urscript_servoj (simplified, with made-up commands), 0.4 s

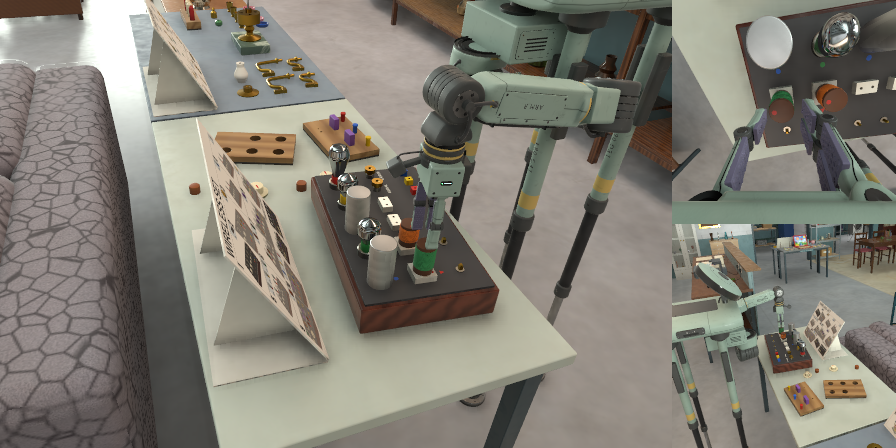R joints -102 106 77 97 72 100 16, 542 385 172, 1 0 -100, -25 -97 0, 44. Torso joints 616. Base. Camera 960 1015 727, -29 -75 -60, -94 34 3
servoj([-1.7748, 1.8504, 1.3407, 1.6900, 1.2589, 1.7512, 0.2777])
rq_move(161)
set_torso([0.616])
set_base([0.000, 0.000, 0.0000])

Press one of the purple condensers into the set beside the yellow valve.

servoj([-1.8059, 1.8594, 1.2583, 1.9326, 1.1853, 1.7464, 0.2259])
rq_move(187)
set_base([0.000, 0.000, -0.0002])
